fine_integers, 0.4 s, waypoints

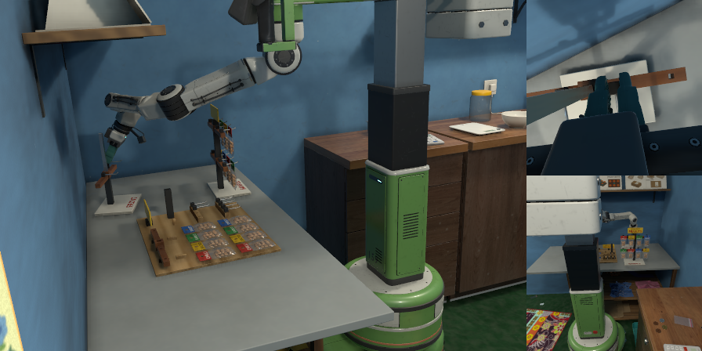R 891 -449 982, 50 -13 -86, -27 -96 -1, 13. Base. Camera 899 1550 1459, -29 -91 -29, -95 31 -6
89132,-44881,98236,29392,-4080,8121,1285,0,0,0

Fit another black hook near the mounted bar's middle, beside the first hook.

89365,-44774,97780,29398,-4077,8124,784,30,-3,1
